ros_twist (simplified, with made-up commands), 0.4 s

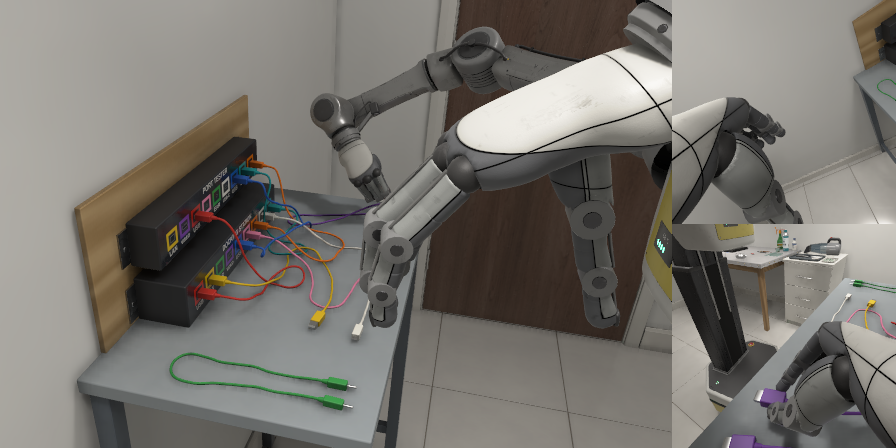R 498 -473 51, -57 -7 -82, -11 99 0, 6, tips 16 34 134, 17 64 136, 7 48 68, -11 47 60. L 462 401 397, 0 0 -100, -100 0 0, 104, tips 9 10 133, 25 -112 135, 6 -113 135, -11 -113 131. Base. Camera 535 696 585, 6 -89 -46, -100 -8 4

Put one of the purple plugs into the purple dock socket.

right_twist: {linear: {x: 0.038, y: 0.082, z: 0.052}, angular: {x: 0.01, y: -0.01, z: 0.66}}
right_gripper: {position: 0.000}
right_thumb: {thumb_x: -0.003, thumb_y: 0.001, thumb_z: 0.000}
right_index: {index_x: 0.000, index_y: -0.001, index_z: -0.001}
right_middle: {middle_x: 0.000, middle_y: 0.000, middle_z: 0.000}
right_ring: {ring_x: 0.000, ring_y: 0.000, ring_z: 0.000}
left_twist: {linear: {x: 0.000, y: 0.000, z: 0.000}, angular: {x: 0.00, y: 0.00, z: 0.00}}
left_gripper: {position: 0.104}
left_thumb: {thumb_x: 0.000, thumb_y: 0.000, thumb_z: 0.000}
left_index: {index_x: 0.000, index_y: 0.000, index_z: 0.000}
left_middle: {middle_x: 0.000, middle_y: 0.000, middle_z: 0.000}
left_ring: {ring_x: 0.000, ring_y: 0.000, ring_z: 0.000}
cmd_vel: {linear: {x: 0.000, y: 0.000}, angular: {z: 0.000}}
